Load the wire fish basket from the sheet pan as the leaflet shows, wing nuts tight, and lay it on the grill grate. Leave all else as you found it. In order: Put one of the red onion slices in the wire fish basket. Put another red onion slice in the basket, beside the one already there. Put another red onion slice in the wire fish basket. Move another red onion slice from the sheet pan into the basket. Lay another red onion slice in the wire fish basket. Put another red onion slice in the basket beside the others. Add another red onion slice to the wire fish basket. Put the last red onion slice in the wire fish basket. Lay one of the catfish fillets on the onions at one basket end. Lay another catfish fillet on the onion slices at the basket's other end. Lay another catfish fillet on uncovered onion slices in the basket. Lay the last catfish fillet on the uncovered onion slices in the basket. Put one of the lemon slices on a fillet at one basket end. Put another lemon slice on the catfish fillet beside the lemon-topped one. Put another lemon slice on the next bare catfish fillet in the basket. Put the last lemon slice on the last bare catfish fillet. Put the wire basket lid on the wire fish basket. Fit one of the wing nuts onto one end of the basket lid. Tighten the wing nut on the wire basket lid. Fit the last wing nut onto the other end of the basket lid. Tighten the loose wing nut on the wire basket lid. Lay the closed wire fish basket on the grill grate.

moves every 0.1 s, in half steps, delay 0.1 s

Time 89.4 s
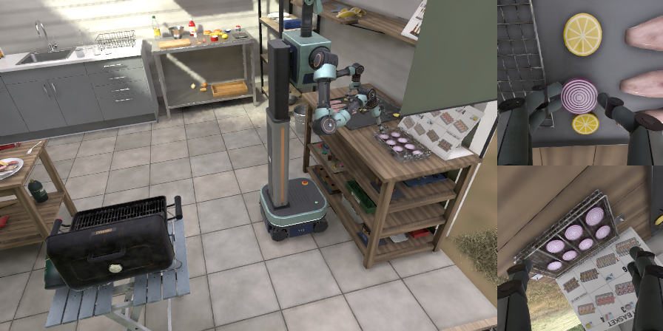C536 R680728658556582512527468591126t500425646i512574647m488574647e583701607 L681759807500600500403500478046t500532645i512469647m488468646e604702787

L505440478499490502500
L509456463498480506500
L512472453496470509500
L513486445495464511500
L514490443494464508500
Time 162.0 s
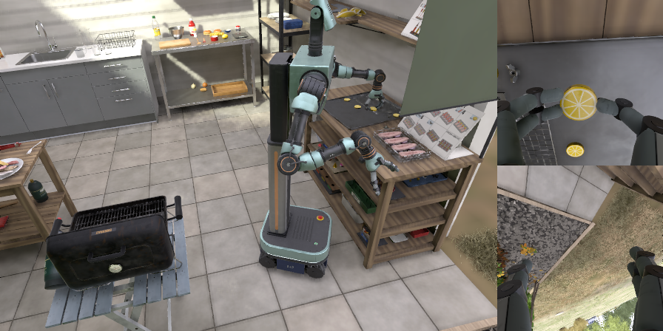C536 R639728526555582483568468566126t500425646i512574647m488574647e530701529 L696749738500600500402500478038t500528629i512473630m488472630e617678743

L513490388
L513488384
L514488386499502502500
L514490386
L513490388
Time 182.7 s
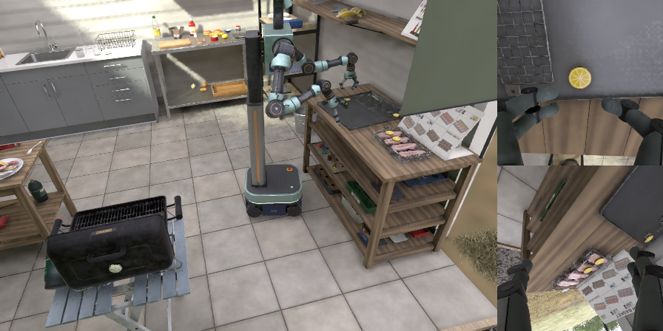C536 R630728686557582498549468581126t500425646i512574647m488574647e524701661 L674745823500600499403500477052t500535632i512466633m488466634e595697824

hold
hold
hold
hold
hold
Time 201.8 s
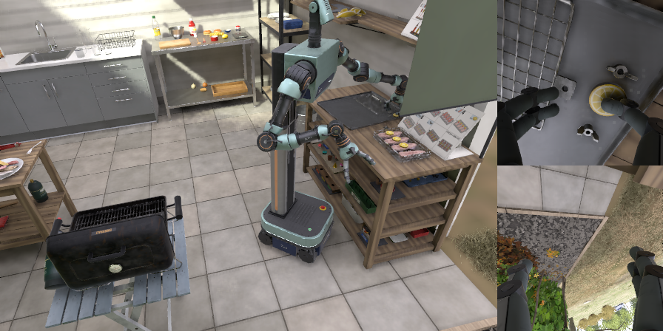C536 R615728544549582470583468546126t500425646i512574647m488574647e511701576 L736764756493599510557512419050t500534631i512467632m488467632e665682740

L499484517
L500474504498504499500
L502474496496518498500
L503480493494530498500
L505484489494538498500
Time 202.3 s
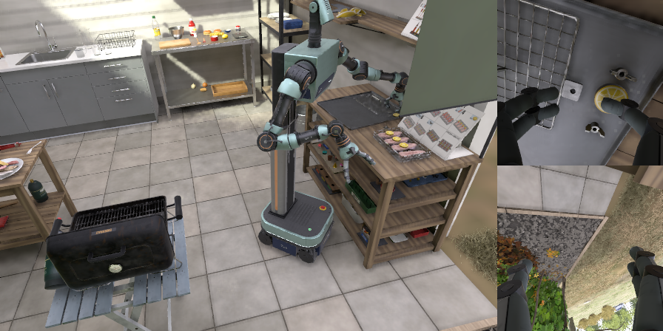C536 R615728545549582470583468546126t500425646i512574647m488574647e511701576 L737760758494599509551511415050t500534631i512467632m488467632e664680743

L507484490494538498500
L507484488494540499500
L507484490494538499500
L505484489494540499500
L505484489494540498500
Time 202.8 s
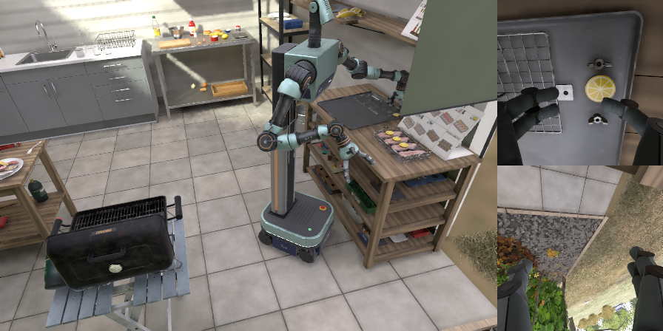C536 R615728544549582470583468546126t500425646i512574647m488574647e511701576 L739757756497600506522506403050t500534631i512467632m488467632e663680745

L505484489494538498500
L507484490494538499500
L506486492494532499500
L503490493496524498500
hold
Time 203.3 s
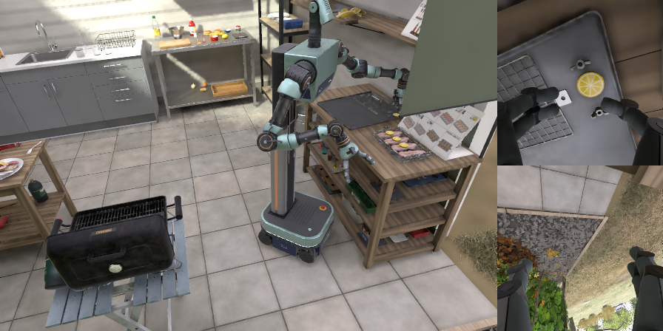C536 R615728544549582470583468546126t500425646i512574647m488574647e511701576 L741753753500600501487501401050t500534631i512467632m488467632e663679746

L498496499498504499500
hold
L498496499
L500498500503500499500
L502504510512500498500
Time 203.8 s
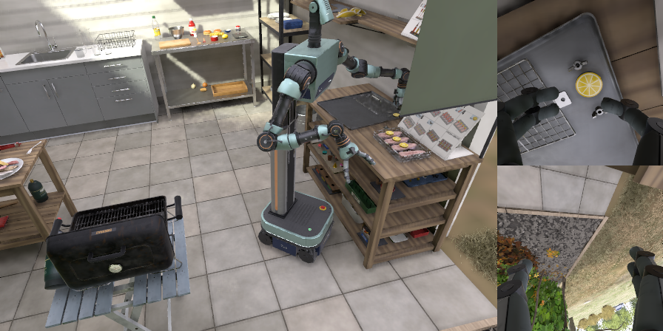C536 R615728545549582470583468546126t500425646i512574647m488574647e511701576 L741753752500600500484500401050t500534631i512467632m488467632e663679746

L503514519519500497500
L502530520519500497500
L503542514512500498500
L499540506
L499528502503500499500
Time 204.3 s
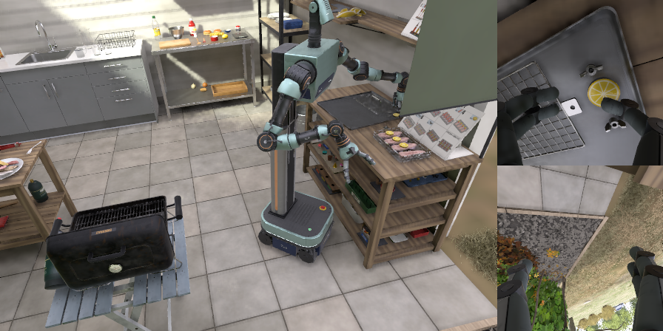C536 R615728545549582470583468546126t500425646i512574647m488574647e511701576 L743760757501599511484511402050t500534631i512467632m488467632e665681741

L497516503
L498508506
L499502517
L501496524
L498486519
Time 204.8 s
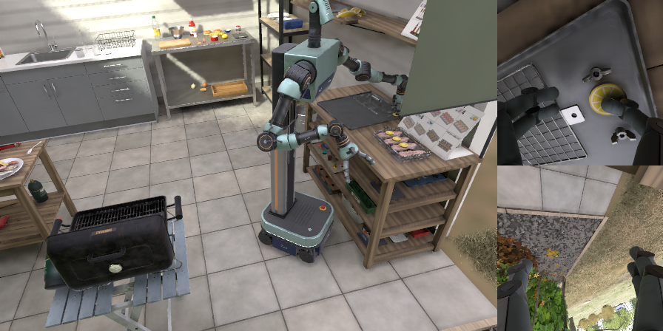C536 R615728544549582470583468546126t500425646i512574647m488574647e511701576 L743764759502599512484512402050t500534631i512467632m488467632e667681738

L498472504498500499500
L494460482491500501500
L492454468484500502500
L490458463483500504500
L492466468486500503500
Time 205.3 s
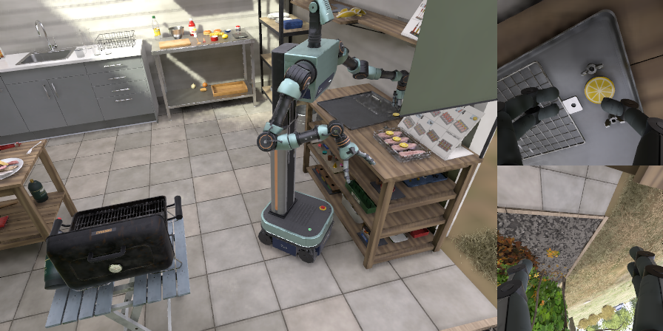C536 R615728545549582470583468546126t500425646i512574647m488574647e511701576 L742757757501600507484507402050t500534631i512467632m488467632e665679743

L495480481
hold
hold
hold
L496498498498490499500
L496500498500478500500
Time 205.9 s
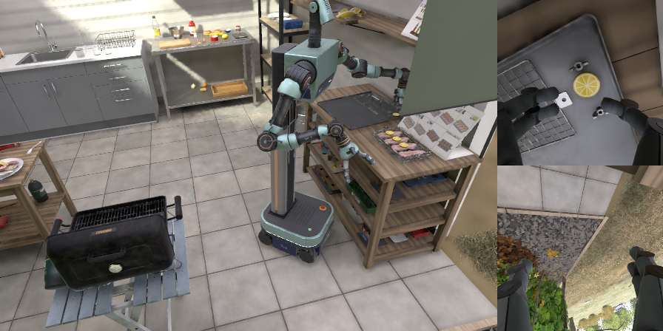C536 R615728544549582470583468546126t500425646i512574647m488574647e511701576 L742753753500600501484501401050t500534631i512467632m488467632e664679746

L496502498500468500500
L497502497500464500500
L498502495500462500500
L498502495500462500500
L497502497500460500500
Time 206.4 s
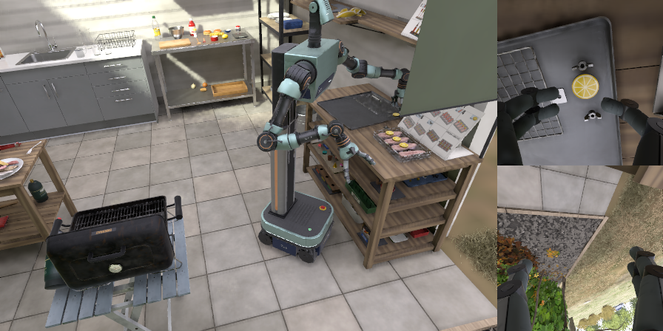C536 R615728545549582470583468546126t500425646i512574647m488574647e511701576 L741754752500600500510500400050t500534631i512467632m488467632e664679745

L497502497500460500500
L497504497500460500500
L497504497500462500500
L497502497500462500500
L497500497500462500500
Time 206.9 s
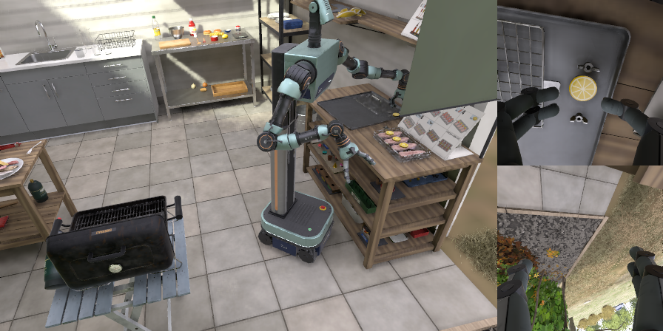C536 R615728545549582470583468546126t500425646i512574647m488574647e511701576 L741755751500600500544500410050t500534631i512467632m488467632e664680744

L497502497500460500500
L497502497500462500500
L499502497500462500500
L499504497500462500500
L497512497500464500500
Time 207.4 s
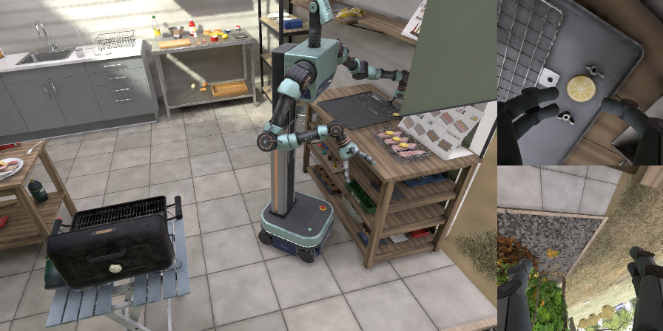C536 R615728545549582470583468546126t500425646i512574647m488574647e511701576 L741756750499600500572500430050t500534631i512467632m488467632e664680743

L497520497501470498500
L497530497501482498500
L498538499
L498536499
L498528499
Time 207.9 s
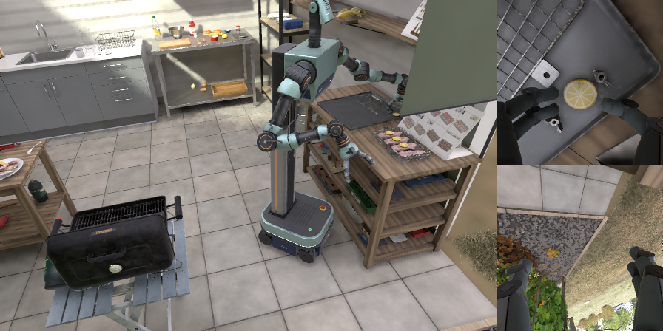C536 R615728545549582470583468546126t500425646i512574647m488574647e511701576 L741763750500600500585500447050t500534631i512467632m488467632e666681739

L498514499
hold
hold
hold
Lt500496499i500504499m500505499
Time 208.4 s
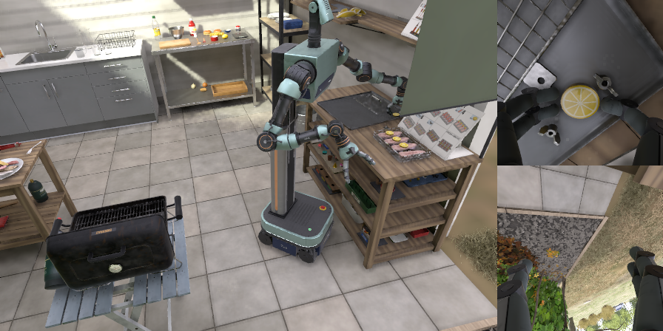C536 R615728544549582470583468546126t500425646i512574647m488574647e511701576 L741767750500600500585500447050t500534631i512467632m488467632e668681736

Lt500495499i500505499
Lm500505499
Li500505500m500505500
Lt500498500i500501500m500501500
Lt500496498i500502499m500501499
Lt500493498i500503499m500502499
Lt500492497m500504498
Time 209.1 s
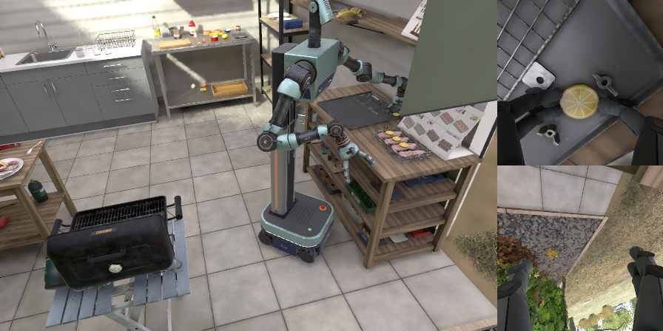C536 R615728544549582470583468546126t500425646i512574647m488574647e511701576 L741767750500600500585500447041t500530630i512472631m488471631e668681736

L497496501t500494498i500504499m500504499
L497486501
L497474501
L497454501
L494438499498502499500
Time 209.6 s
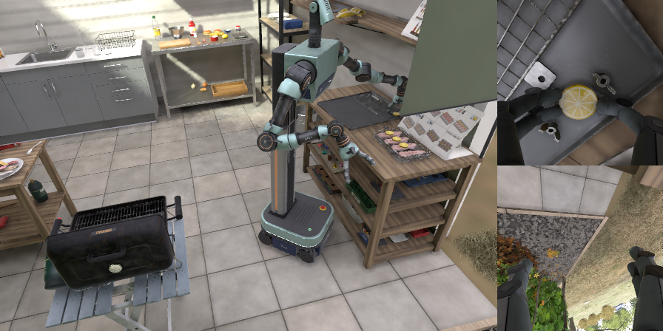C536 R615728544549582470583468546126t500425646i512574647m488574647e511701576 L741765750500600500585500447039t500528629i512471630m488472630e667681738

L477434492498510499500
L460442483500520500500
L441452470500530500500
L423462461499540502500
L408472450499550502500
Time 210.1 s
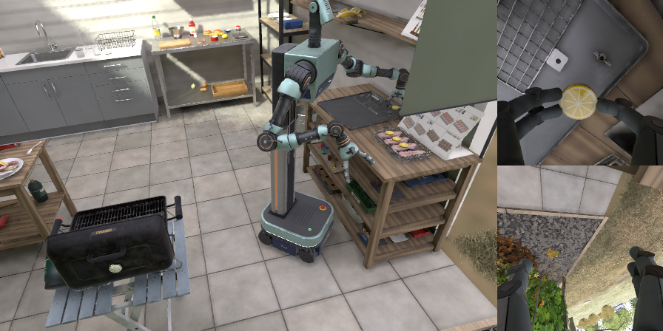C536 R615728545549582470583468546126t500425646i512574647m488574647e511701576 L736752747500600500580500439039t500527629i512472630m488472630e656679754

L404478439497556501500
L409480428497558501500
L422482412497562501500
L442486401497564501500
L466490392497564501500
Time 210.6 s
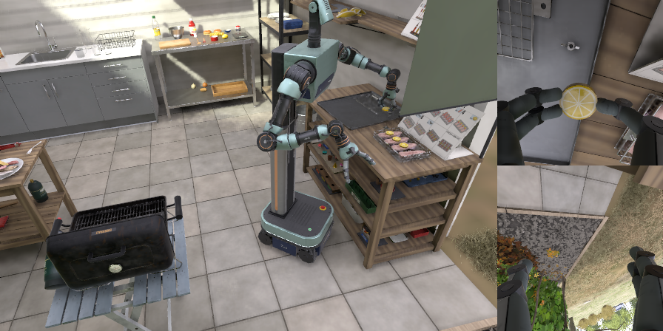C536 R615728545549582470583468546126t500425646i512574647m488574647e511701576 L714746733500600500545500410039t500527629i512472630m488472630e648664770

L487494388499560502500
L500496383500556500500
L506496381500554500500
L507496381500556500500
L506498381500556500500
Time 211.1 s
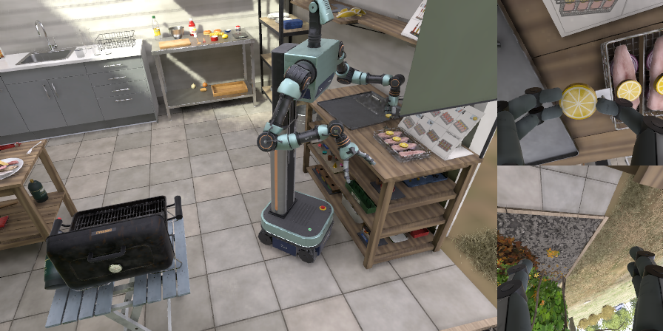C536 R615728544549582470583468546126t500425646i512574647m488574647e511701576 L709745702500600500488499401039t500527629i512472630m488472630e645693748

L506498385501554498500
L506498385499554497500
L506496385498554499500
L506498385500554500500
L507498388501554498500
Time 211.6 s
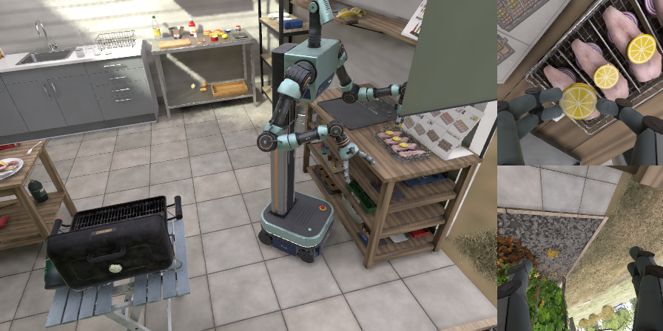C536 R615728544549582470583468546126t500425646i512574647m488574647e511701576 L711744674500600499447499415039t500527629i512472630m488472630e646706712

L508498386501556498500
L508496386498554499500
L506496385498554499500
L506498394499552497500
L505498407499546497500
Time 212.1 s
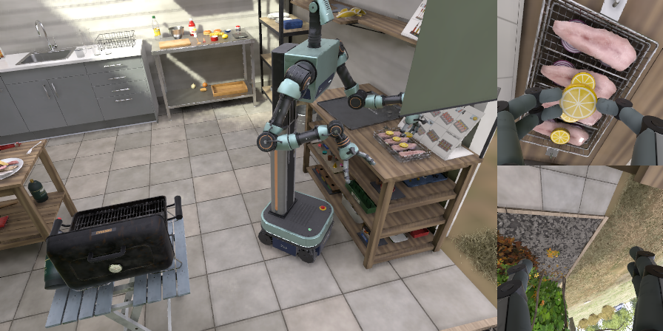C536 R615728544549582470583468546126t500425646i512574647m488574647e511701576 L714744641499600500411499454039t500527629i512472630m488472630e648702683

L505496428498534499500
L502496455498522499500
L501498483
hold
hold
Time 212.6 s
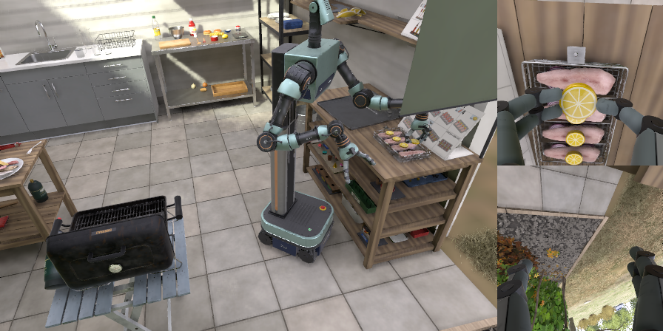C536 R615728544549582470583468546126t500425646i512574647m488574647e511701576 L715744625500600499402499479039t500527629i512472630m488472630e650695671

L498498504500500500500
L499502502
L499516502
L498534504
L499554506
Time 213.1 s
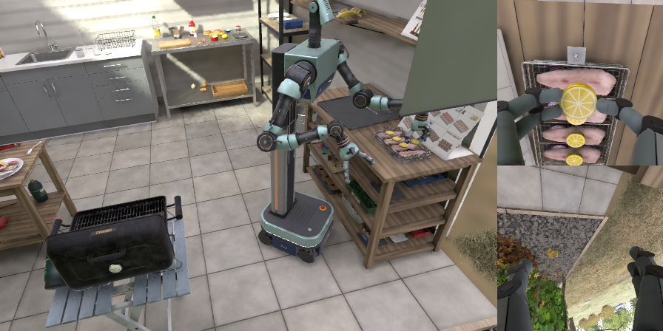C536 R615728544549582470583468546126t500425646i512574647m488574647e511701576 L715745625500600499402500480039t500527629i512472630m488472630e650695671

L499560506
L498554504501500498500
L499542502
L497528501
L499518502500500500500t500496499i500505498m500504499
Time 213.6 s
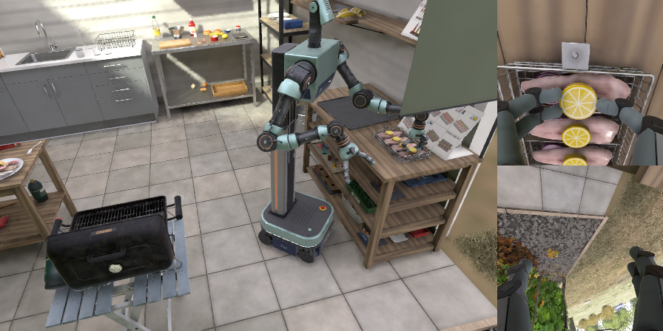C536 R615728544549582470583468546126t500425646i512574647m488574647e511701576 L715759626500600500402500479039t500527629i512472630m488472630e650695672

L498510504
hold
hold
L497498501
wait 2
L498500504
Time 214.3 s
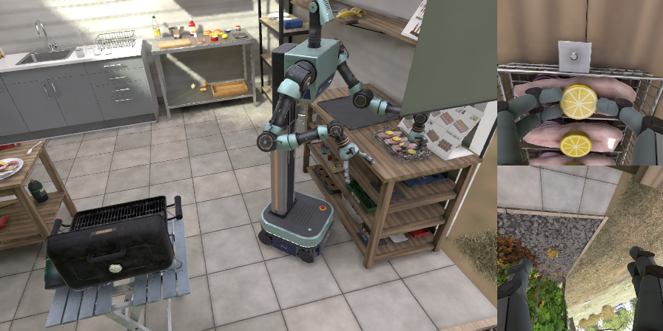C536 R615728544549582470583468546126t500425646i512574647m488574647e511701576 L715762626500600500402500479039t500528629i512472630m488472630e650695672

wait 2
Lt500496499i500504499
Lt500498500i500502500m500502500
Lt500501500i500499500m500499500
Lt500502500i500498500m500498500
Lt500503500i500497500m500497500
Lt500504501i500496503m500496503
Lt500505502i500495504m500495504
Lt500505503i500495505m500494505
L499500502t500503502i500495504m500494504
L499492502t500501500i500496503m500494504
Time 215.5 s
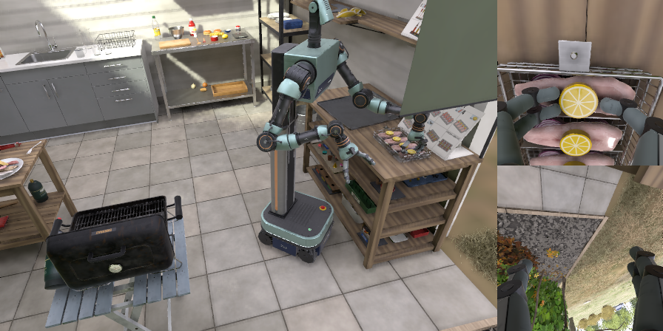C536 R615728544549582470583468546126t500425646i512574647m488574647e511701576 L715761626500600500402500479049t500534631i512467633m488468632e650695672

L501476503m500494503
L501450507t500501500
L499428513t500501501i500502498m500501498
L494436543m500503498
L491462581500498500500
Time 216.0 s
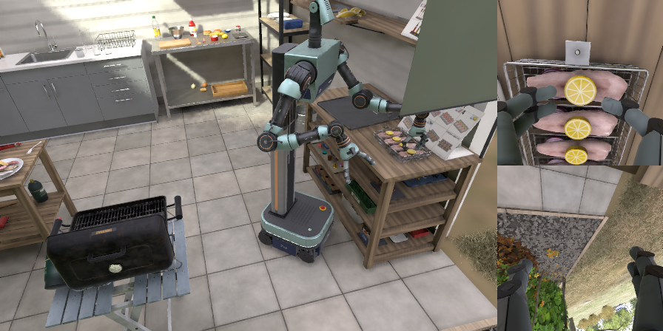C536 R615728544549582470583468546126t500425646i512574647m488574647e511701576 L715753627500600500402500479055t500535632i512464635m488462636e649696672

L490486609i500501499m500502499
L492494616499496502500
L492496614
L491496613502496501500
L491496613
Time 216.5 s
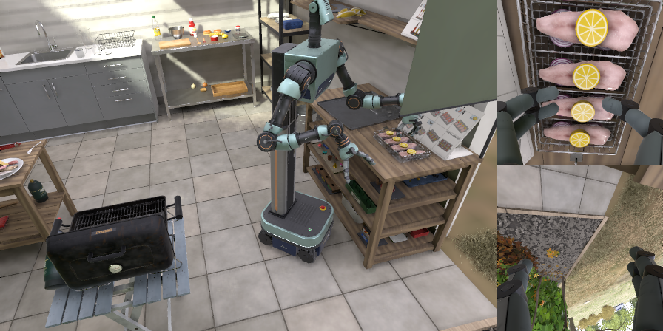C536 R615728544549582470583468546126t500425646i512574647m488574647e511701576 L713747649500600499403500478053t500536632i512466633m488466634e646705692

L491496613
L491496613499498502500
L491496613499496502500
L492496614
L492496614500498500500
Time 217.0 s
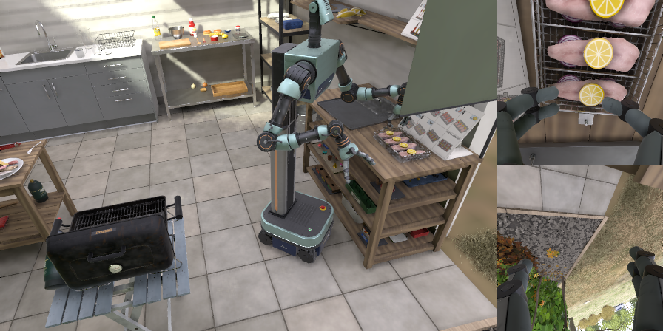C536 R615728544549582470583468546126t500425646i512574647m488574647e511701576 L711747680500600500403500475053t500536632i512466633m488466634e645705721

L492496614500498500500
L492496614500496500500
L498494612
L507496610500496500500
L526496607
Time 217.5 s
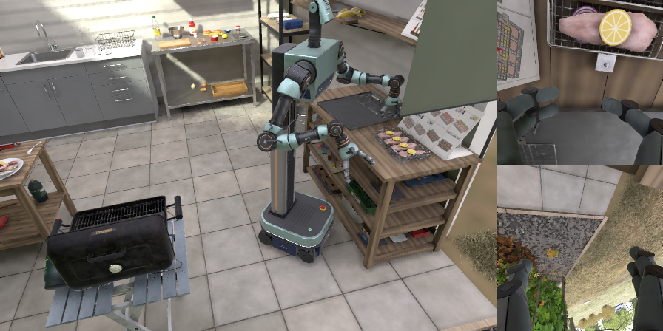C536 R615728545549582470583468546126t500425646i512574647m488574647e511701576 L709746709500600500404500473053t500536632i512466633m488466634e645687755

L544496600499496502500
L564494590500496500500
L580496578
L586498559501498498500
L586498543500498500500
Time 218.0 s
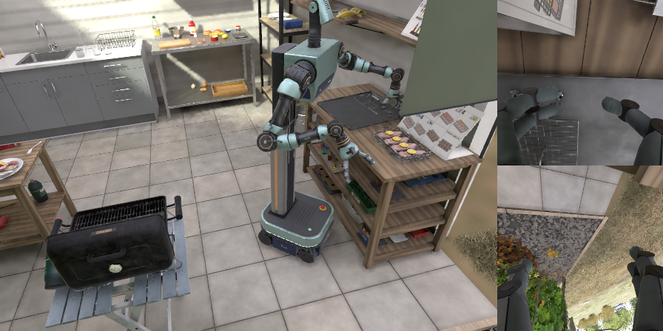C536 R615728544549582470583468546126t500425646i512574647m488574647e511701576 L722745733500600500405500470053t500536632i512466633m488466634e650673763

L571498526
L551498513503498499500
L526498505
hold
L498498499
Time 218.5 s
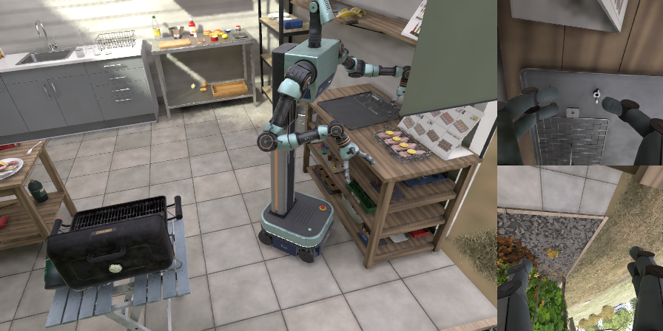C536 R615728544549582470583468546126t500425646i512574647m488574647e511701576 L739745740499600500405499468053t500536632i512466633m488466634e660679749

hold
hold
B497503500
B489510500
B479519500
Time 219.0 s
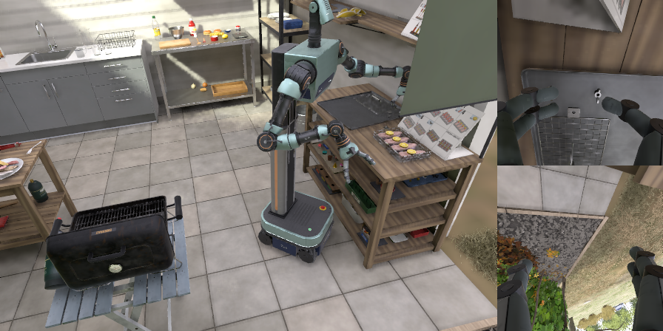C536 R615728545549582470583468546126t500425646i512574647m488574647e511701576 L739746740500600501405500468053t500536632i512466633m488466634e660680749

B469528501
B461535501
B455541501
B451545501
B451545501
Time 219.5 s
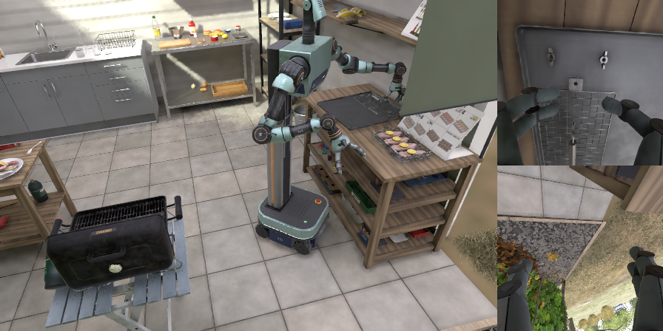C536 R609728566549582470583468546126t500425646i512574647m488574647e504700597 L732745762500600501405500468053t500536632i512466633m488466634e654680771

B451545501
B455541501
B460536501
B468529500
L498496495500500500500 B477521500
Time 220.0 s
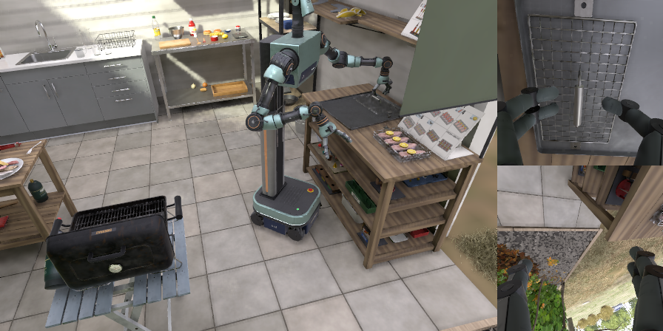C536 R601727595549582470583468547126t500425646i512574647m488574647e497701628 L724746792500600500405500468053t500536632i512466633m488466634e645680802

B487512500
hold
hold
hold
hold
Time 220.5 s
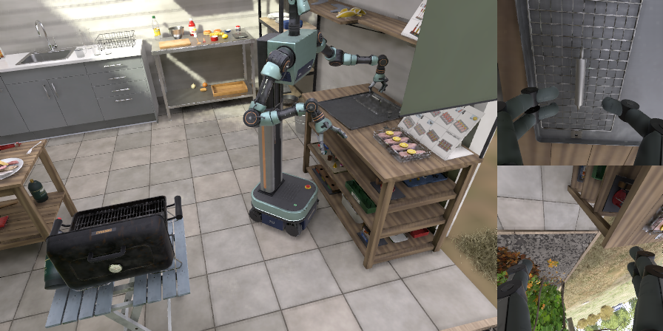C536 R598727606549582470583468546126t500425646i512574647m488574647e494701636 L721746802500600500405500468053t500536632i512466633m488466634e642680810

hold
hold
hold
hold
hold
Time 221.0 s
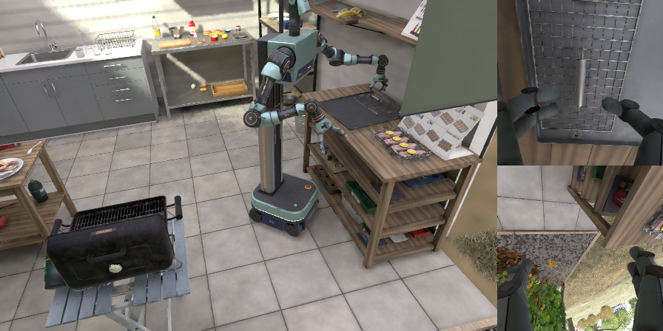C536 R598728606549582470583468546126t500425646i512574647m488574647e494701636 L721746802500600500405500468053t500536632i512466633m488466634e642680810

L501514494t500495497i500505497m500505497
L502530490
L499546491
L499548497t500498499i500504499m500503499
L498546499i500505500m500505500
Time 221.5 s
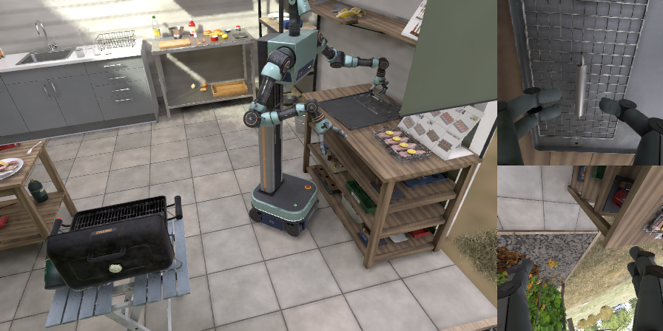C536 R598728605549582470583468546126t500425646i512574647m488574647e494701636 L722751801500600500405500468044t500531630i512470631m488470631e643682806

L498534499t500499500i500504500
L498516499t500498500i500504500m500504500
Lt500496500i500501500
Lt500497500i500501500
Lt500497500i500499500
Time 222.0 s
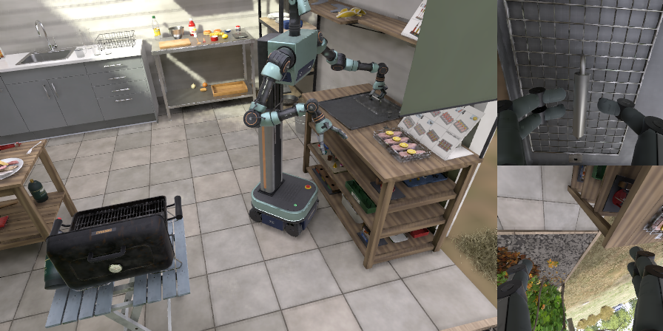C536 R598728605549582470583468546126t500425646i512574647m488574647e494701636 L722759800500600500405500468037t500529629i512476630m488475631e644685802

L497498501t500499499i500502499m500502499
Lt500496500i500505500m500505500
Lt500496500
Lt500496501i500504501m500505501
Lt500496500i500505500m500505500
Lt500497500i500505500m500505500
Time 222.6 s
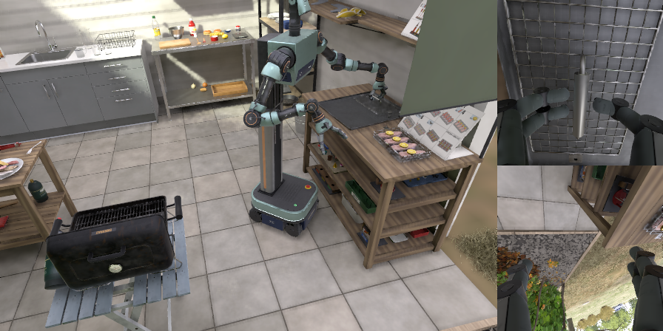C536 R598728605549582470583468546126t500425646i512574647m488574647e494701636 L722759800500600500405500468026t500523629i512480630m488480631e644685802

Lt500497500i500505500m500505500
Lt500497500i500505500m500505500
Lt500496500i500505500m500505500
Lt500496500i500505500m500501500
Lt500496500i500505500
